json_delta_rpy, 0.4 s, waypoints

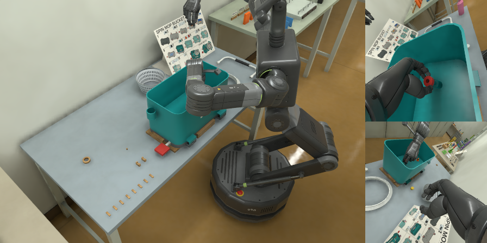R 446 -335 1046, 0 0 -100, 29 96 0, 22, tips 15 29 124, 24 66 125, 6 66 125, -10 40 66, -21 39 60. L 364 -5 863, -1 1 -100, 3 100 1, 24, tips 15 -25 124, 24 -64 125, 6 -65 125, -10 -43 56, -22 -42 51. Base. Camera 260 1221 1848, 11 -70 -71, -99 -16 0

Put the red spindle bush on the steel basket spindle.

{"right": {"position": {"x": 0.1, "y": 0.1, "z": 0.0}, "thumb": {"thumb_x": 0.1, "thumb_y": -0.1, "thumb_z": 0.0}, "index": {"index_x": 0.2, "index_y": 0.3, "index_z": 0.6}, "middle": {"middle_x": 0.0, "middle_y": 0.1, "middle_z": 0.1}, "ring": {"ring_x": -0.1, "ring_y": 0.2, "ring_z": -0.4}, "little": {"little_x": 0.2, "little_y": 0.0, "little_z": 0.0}}, "left": {"position": {"x": -0.1, "y": 0.0, "z": -16.8}, "grip": 0.10, "thumb": {"thumb_x": 1.6, "thumb_y": -19.1, "thumb_z": -5.1}, "index": {"index_x": -1.7, "index_y": 8.7, "index_z": -2.3}, "middle": {"middle_x": -0.4, "middle_y": 9.9, "middle_z": -3.2}, "ring": {"ring_x": -0.1, "ring_y": -0.3, "ring_z": -0.2}, "little": {"little_x": 0.7, "little_y": 0.8, "little_z": 0.6}}, "base": {"forward": 0.1, "left": 0.1, "turn_left": 0.0}}
